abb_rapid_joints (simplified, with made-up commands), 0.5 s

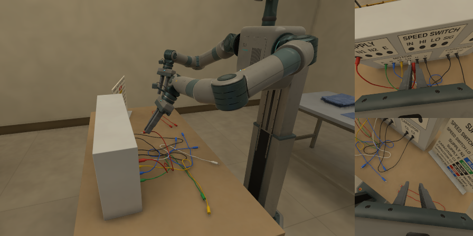R joints 9 67 -6 126 70 -86 7, 492 -419 245, 30 17 -94, 49 -87 0, 34. L joints 76 22 -95 106 39 -82 89, 676 34 209, 57 -1 -82, -1 -100 0, 12. Torso joints 906. Base. Camera 826 901 646, -30 -87 -40, -95 32 1
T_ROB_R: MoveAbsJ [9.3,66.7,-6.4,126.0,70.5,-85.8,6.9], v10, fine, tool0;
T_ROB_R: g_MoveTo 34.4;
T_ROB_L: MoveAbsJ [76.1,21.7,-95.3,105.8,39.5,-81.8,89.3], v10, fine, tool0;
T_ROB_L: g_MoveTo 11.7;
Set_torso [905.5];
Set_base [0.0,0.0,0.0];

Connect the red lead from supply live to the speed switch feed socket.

T_ROB_R: MoveAbsJ [9.2,66.8,-6.3,126.0,70.5,-85.8,6.9], v10, fine, tool0;
T_ROB_L: MoveAbsJ [76.3,20.9,-94.6,99.5,40.5,-77.9,85.5], v80, fine, tool0;
T_ROB_L: g_MoveTo 0.4;
Set_base [0.0,0.2,0.0];
